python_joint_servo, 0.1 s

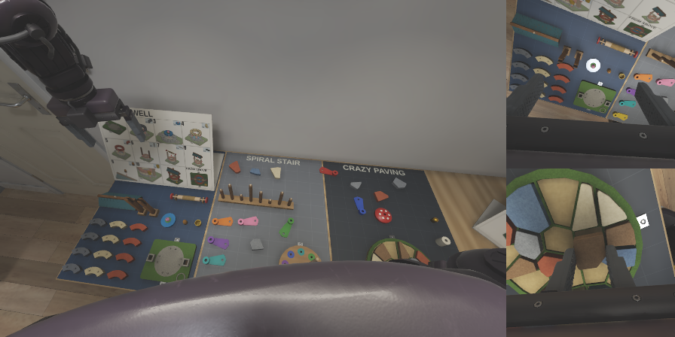R joints 43 120 -114 123 -21 -9 26, 85 -477 50, 0 0 -100, -82 57 0, 36. L joints 136 43 -133 98 -78 30 136, 497 278 345, 0 0 -100, 0 -100 0, 110. Torso joints 807. Base. Head -8 56. Camera 124 -11 704, 55 -8 -83, -14 -99 0
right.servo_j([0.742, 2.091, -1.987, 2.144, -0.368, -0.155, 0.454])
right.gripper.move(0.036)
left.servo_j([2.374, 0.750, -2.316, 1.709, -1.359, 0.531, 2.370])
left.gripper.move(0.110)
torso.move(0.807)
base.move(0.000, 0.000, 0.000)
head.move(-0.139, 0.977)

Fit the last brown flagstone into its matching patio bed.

right.servo_j([0.744, 2.073, -1.996, 2.133, -0.358, -0.160, 0.455])
right.gripper.move(0.027)
head.move(-0.140, 0.977)
